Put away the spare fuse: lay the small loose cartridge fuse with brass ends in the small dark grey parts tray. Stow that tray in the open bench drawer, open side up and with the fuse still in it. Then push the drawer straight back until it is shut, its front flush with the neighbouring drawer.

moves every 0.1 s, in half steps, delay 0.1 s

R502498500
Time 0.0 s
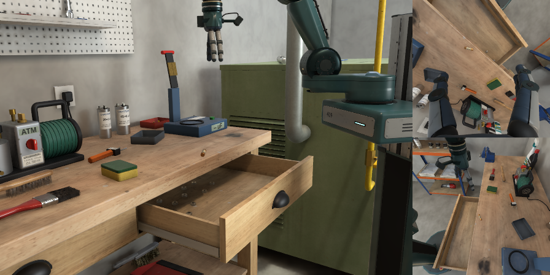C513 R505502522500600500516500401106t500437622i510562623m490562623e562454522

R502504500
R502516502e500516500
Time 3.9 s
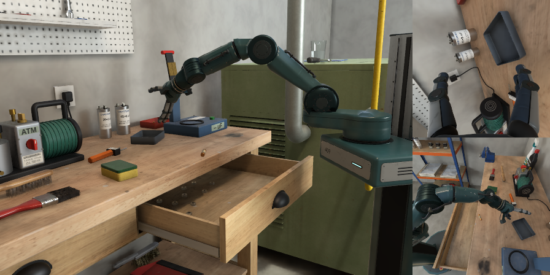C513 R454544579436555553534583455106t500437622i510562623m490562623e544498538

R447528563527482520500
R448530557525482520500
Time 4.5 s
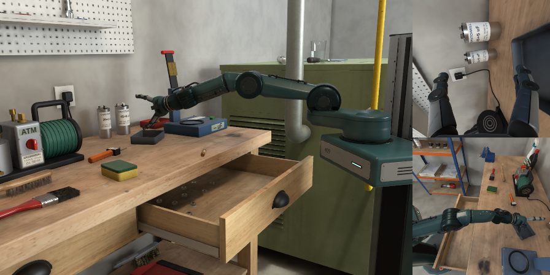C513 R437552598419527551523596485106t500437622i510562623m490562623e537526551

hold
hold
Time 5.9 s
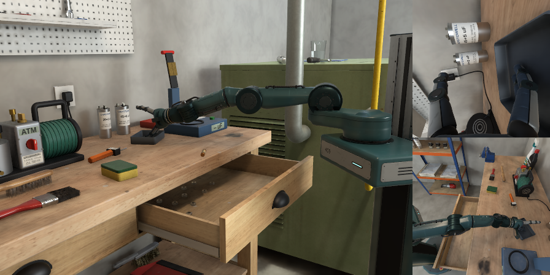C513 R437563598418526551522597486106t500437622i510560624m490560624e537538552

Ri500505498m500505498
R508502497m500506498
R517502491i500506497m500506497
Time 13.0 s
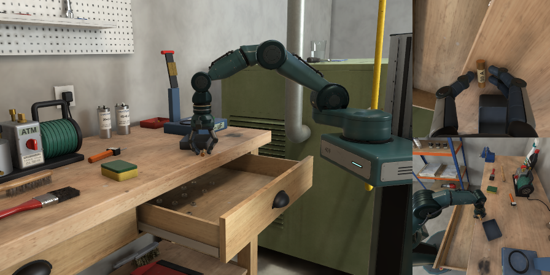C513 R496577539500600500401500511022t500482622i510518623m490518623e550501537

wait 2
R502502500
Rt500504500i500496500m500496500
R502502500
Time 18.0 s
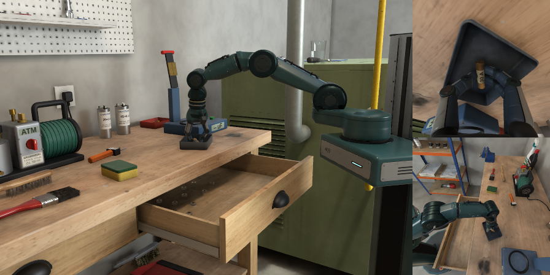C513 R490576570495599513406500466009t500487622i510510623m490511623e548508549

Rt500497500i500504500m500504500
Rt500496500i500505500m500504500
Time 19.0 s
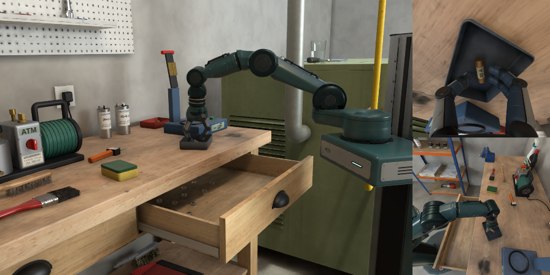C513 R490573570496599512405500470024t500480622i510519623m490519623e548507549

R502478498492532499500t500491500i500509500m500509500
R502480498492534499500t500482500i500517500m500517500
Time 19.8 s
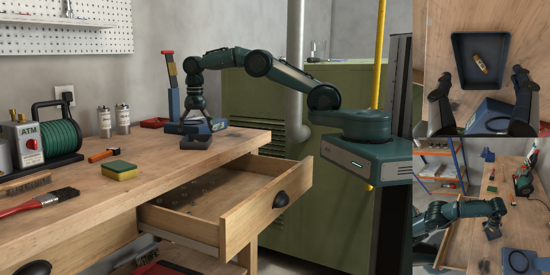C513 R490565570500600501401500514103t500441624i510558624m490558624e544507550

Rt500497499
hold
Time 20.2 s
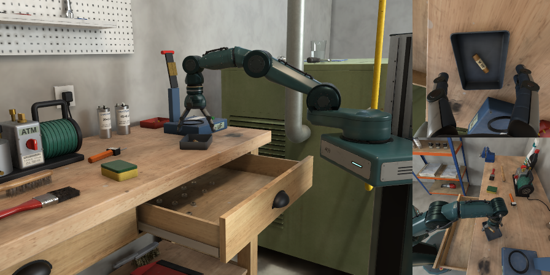C513 R490565570500600500402500518106t500437622i510563623m490562623e544508550

R502522500
R502532500
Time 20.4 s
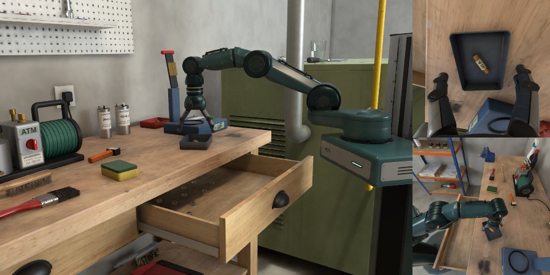C513 R490566570500600500402500518106t500436622i510563623m490563623e544508550

R502532498e501514504
R502528498e501514504
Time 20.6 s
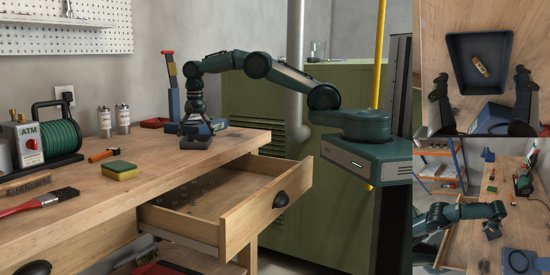C513 R490570571500600500402500518106t500436622i510563623m490563623e544509551

R502522500t500501500i500499500m500499500e500508502
R502514498t500509500i500491500m500491500e500504500
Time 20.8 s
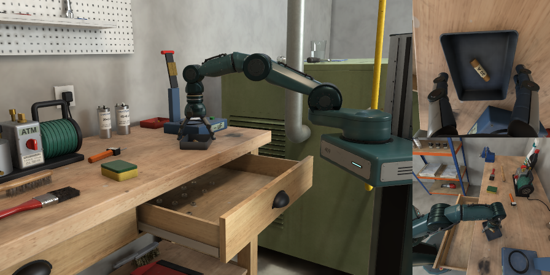C513 R490572570500600500402500518106t500436622i510563623m490563623e544510551

Rt500506502i500498501m500498501e500504500
R502500500t500507502i500495501m500495501
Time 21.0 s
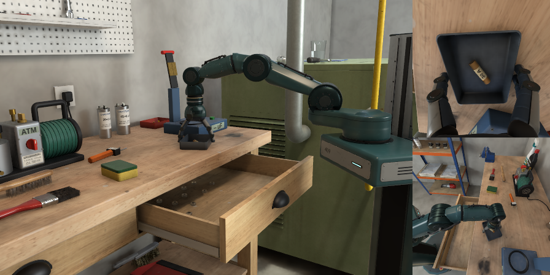C513 R490574570500600500402500518106t500439623i510560624m490560624e544511551

R504500499t500503499i500497499m500497499
Rt500502498i500497499m500497499
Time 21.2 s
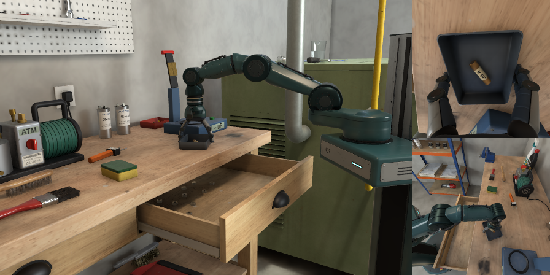C513 R490574571500600500402500518100t500443624i510558624m490558624e544511551

R502502498t500498500i500502500m500502500
Rt500505503i500498502m500498502
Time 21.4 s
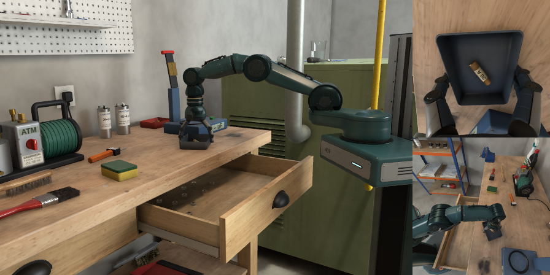C513 R490575570500600500402500518098t500443622i510556623m490556623e544511551

Rt500511504i500492503m500492503
Rt500517502i500486502m500486502
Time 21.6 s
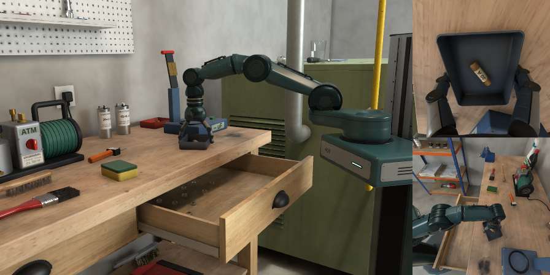C513 R490575570500600500402500518099t500444624i510557624m490557624e544511551

Rt500515501
hold
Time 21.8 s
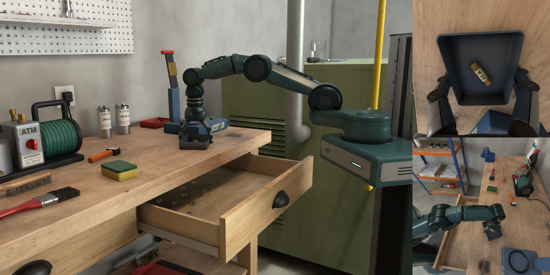C513 R490575570500600500402500518096t500445624i510555624m490555624e544511551

R503488495
R504472489i500489502
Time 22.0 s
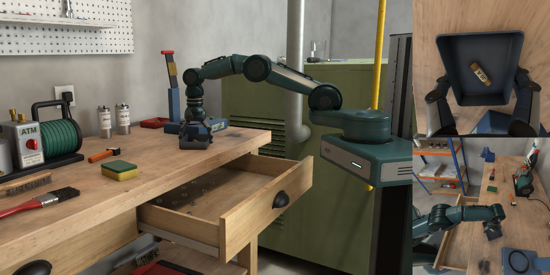C513 R490575570500600500402500518096t500445623i510555624m490555624e544511551

R506458473500502500500
R507450452500506500500
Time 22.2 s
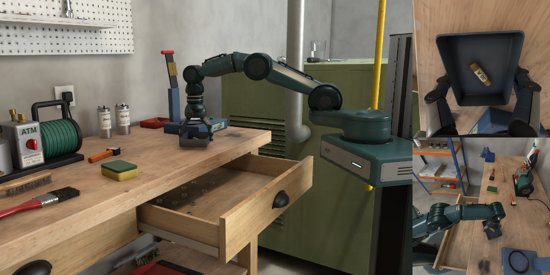C513 R490572569500600500402500518096t500445623i510555624m490555624e544510551

R509460428500510500500
R514476407500514500500
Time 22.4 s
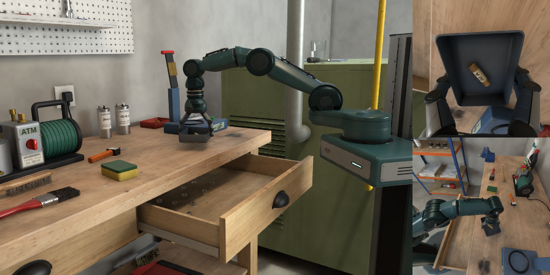C513 R490566563500600500402500521096t500445623i510555624m490555624e545506548

R514490395500516500500
R513494391500516500500e517478453
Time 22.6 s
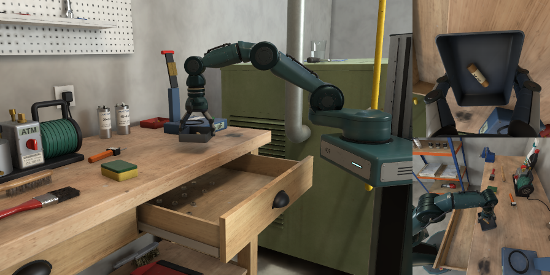C513 R491565555500600500403500525096t500445623i510555624m490555624e548502543

R513496391500514500500
R515496390500514500500
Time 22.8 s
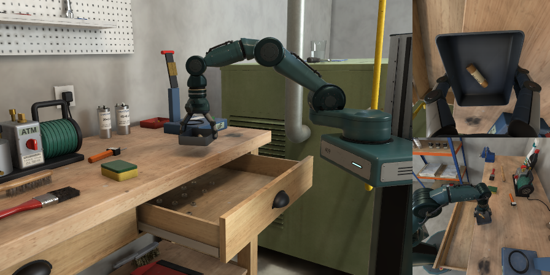C513 R493564540500600500405500532096t500445623i510555624m490555624e549499538

R513496391500516500500
R513496391498516500500
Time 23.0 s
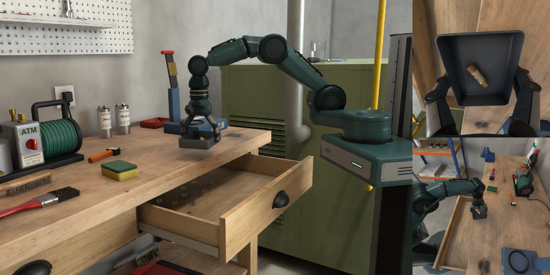C513 R494564532500600501407500536096t500445623i510555624m490555624e551497533

R513498393498516500500
R513498393500516500500
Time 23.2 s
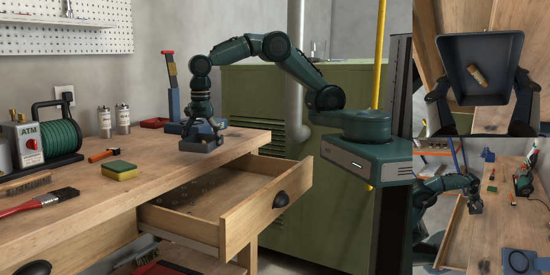C513 R496564517500600500410500543096t500445623i510555624m490555624e551495527

R513498393500516500500
R513500393500516500500
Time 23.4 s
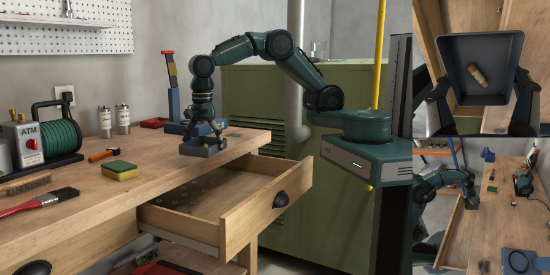C513 R497564505500600500412500548096t500445623i510555624m490555624e551494521

R512516409498514500500e491514455
R510538434498512500500
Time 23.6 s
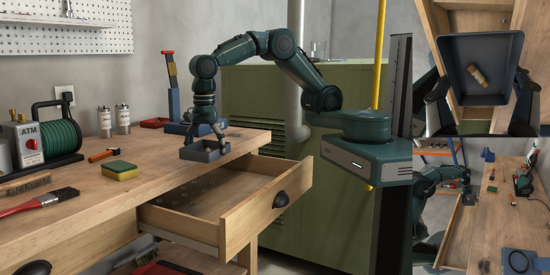C513 R498565494500600501415500553096t500445623i510555624m490555624e551494515

R507546465498508500500
R504540485500504500500
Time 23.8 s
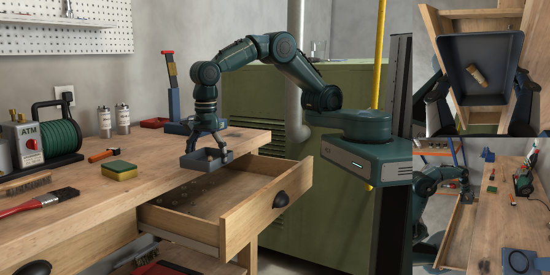C513 R499570488500600500418500557095t500445623i510555624m490555624e550496511

R502526498
hold
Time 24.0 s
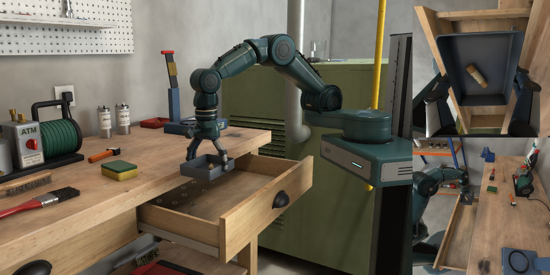C513 R499574486500600500418500558095t500445623i510555624m490555624e549498510

hold
R502498502
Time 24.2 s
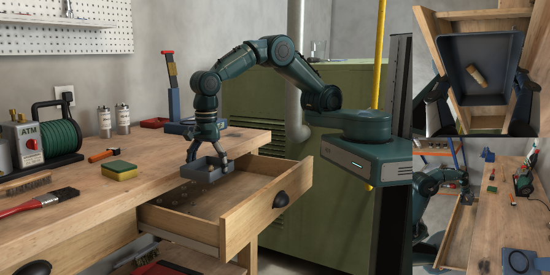C513 R499574486500600500418500558095t500445623i510555624m490555624e548499509

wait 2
R501498504
hold
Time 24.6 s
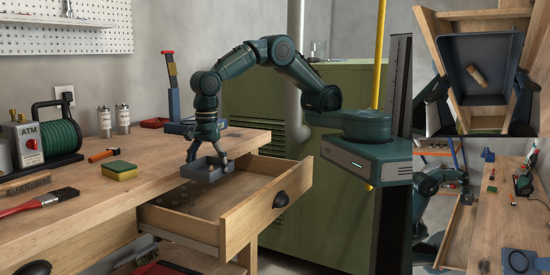C513 R499574486500600500418500558095t500445623i510555624m490555624e548499510

R503500504
hold
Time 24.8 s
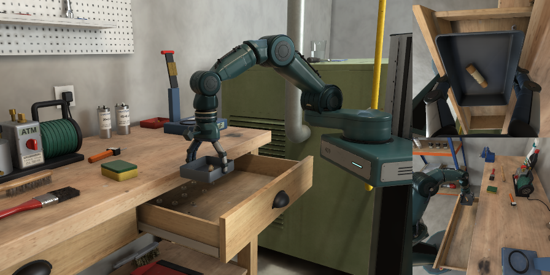C513 R499574487500600500418500558095t500445623i510555624m490555624e548499510

hold
R502514500
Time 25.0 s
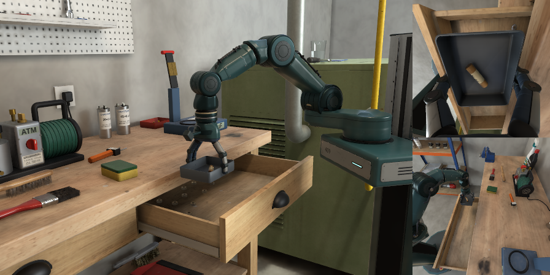C513 R499575487500600500418500558095t500445623i510555624m490555624e548499510

R502534500
R502556502
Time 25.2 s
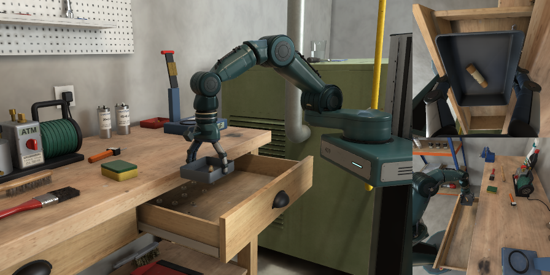C513 R499576487500600500418500558095t500445623i510555624m490555624e548499510

R502574502
R500590502
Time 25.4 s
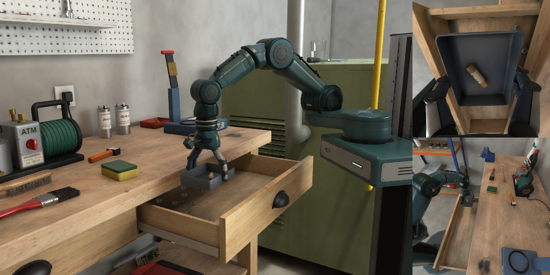C513 R499582487500600500418500558095t500445623i510555624m490555624e547501509

R502600500
R502594500
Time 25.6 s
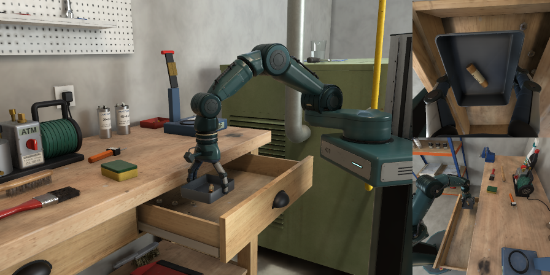C513 R499589487500600500418500558095t500445623i510555624m490555624e544506508

R502582502e481556493
R502562502
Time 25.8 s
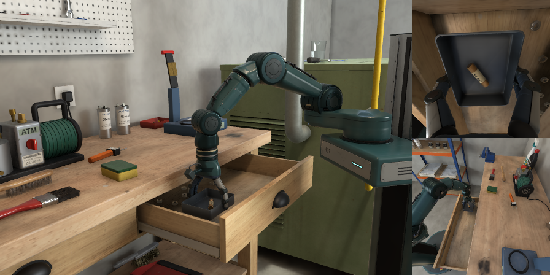C513 R499603487501600500418500558095t500445623i510555624m490555624e541511506

R502544502
R502528500
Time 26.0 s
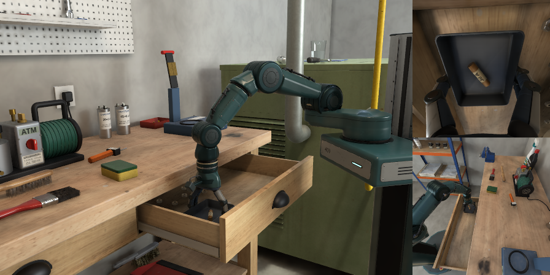C513 R499610487500600500418500558095t500445623i510555624m490555624e539517506

R500518500t500511502i500492502m500492502
R500508502t500504501i500497501m500497501
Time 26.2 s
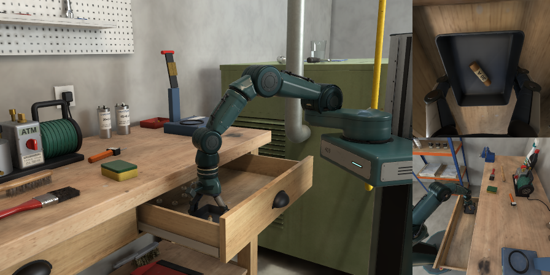C513 R499614487500600500418500558095t500445623i510555624m490555624e538519505

R502504502t500499500i500501500m500501500
Rt500498500i500502500m500502500
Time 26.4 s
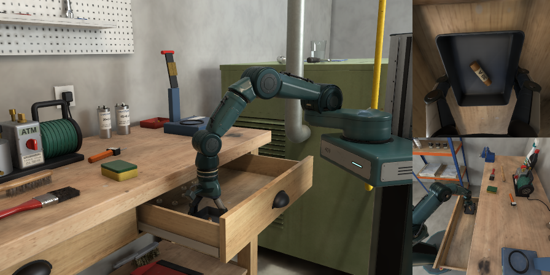C513 R499615487500600500418500558096t500445623i510556624m490556624e538520505

Rt500497500i500503500m500503500
Rt500496500i500504500m500504500
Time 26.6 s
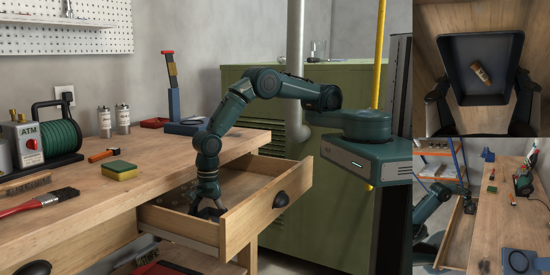C513 R499615487500600500418500558100t500443623i510558624m490557623e538520505

Rt500494500i500504500m500504500
hold
hold
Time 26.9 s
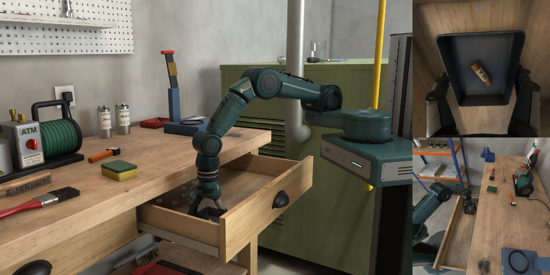C513 R499615487500600500418500558106t500439623i510561623m490561623e538520505

R502484500i500501500m500501500
R502464500
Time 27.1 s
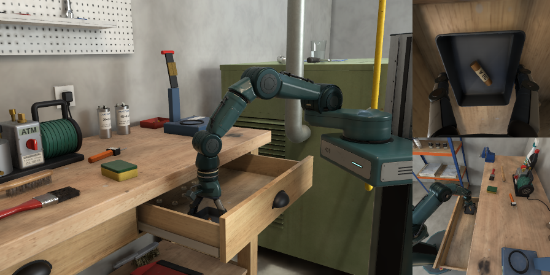C513 R499615487500600500418500558106t500437623i510562623m490562623e538520505

R500438502
R502416502
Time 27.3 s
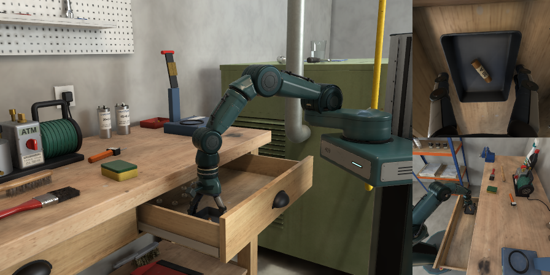C513 R499613487500600500418500558106t500437623i510563623m490563623e539517505

R506402497504502499500
R513396494512502500500
